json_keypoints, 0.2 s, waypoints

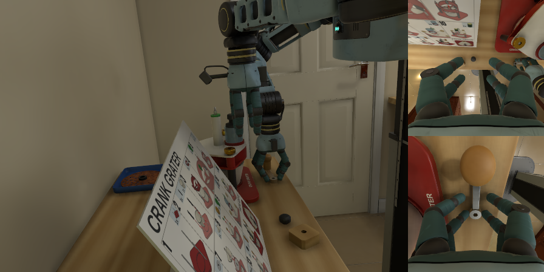R 307 -84 18, 0 1 -100, -100 -6 0, 35, tips 19 -26 131, 19 26 131, -19 18 133, -19 -21 133. L 403 149 240, 0 0 -100, 0 -100 0, 42, tips 18 29 131, 19 -29 131, -19 -29 131, -19 29 131. Base. Camera 480 814 414, 2 -96 -27, -99 0 -10
{"right": {"points": [307.7, -85.1, 137.9, 334.6, -82.7, 17.8, 279.8, -86.0, 18.0], "thumb": [18.6, -25.6, 131.2], "index": [18.6, 25.6, 130.7], "middle": [-18.6, 18.3, 132.8], "ring": [-18.6, -21.0, 133.1]}, "left": {"points": [402.7, 148.3, 359.8, 402.9, 117.7, 239.7, 402.7, 179.9, 239.9], "thumb": [18.4, 29.5, 130.9], "index": [18.6, -28.9, 131.1], "middle": [-18.6, -29.0, 131.4], "ring": [-18.6, 29.0, 130.9]}, "base": [0.0, 0.0, 0.000]}

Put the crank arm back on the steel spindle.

{"right": {"points": [307.4, -85.0, 137.3, 334.5, -82.6, 17.2, 279.3, -85.9, 17.5], "thumb": [18.6, -26.4, 131.1], "index": [18.6, 25.5, 131.4], "middle": [-18.6, 13.6, 132.0], "ring": [-18.6, -16.4, 132.2]}, "left": {"points": [402.6, 148.8, 359.8, 402.9, 117.8, 239.8, 402.7, 179.8, 239.8], "thumb": [18.4, 29.3, 130.9], "index": [18.6, -30.0, 131.3], "middle": [-18.6, -28.4, 130.5], "ring": [-18.6, 28.2, 130.4]}, "base": [0.1, 0.2, 0.000]}
